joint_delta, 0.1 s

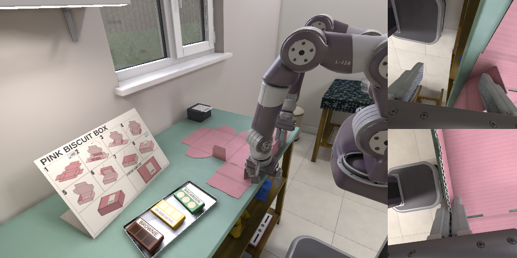R joints -5 35 21 117 78 20 18, 366 -86 49, 0 33 -94, 100 0 0, 7. L joints 11 10 60 99 55 24 -153, 326 164 44, 0 -34 -94, 100 2 -1, 94. Torso joints 714. Base. Camera 109 774 600, 59 -65 -47, -77 -64 -8

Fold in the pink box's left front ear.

R502510505491501506492493 L461537469467485507560501 B500500500
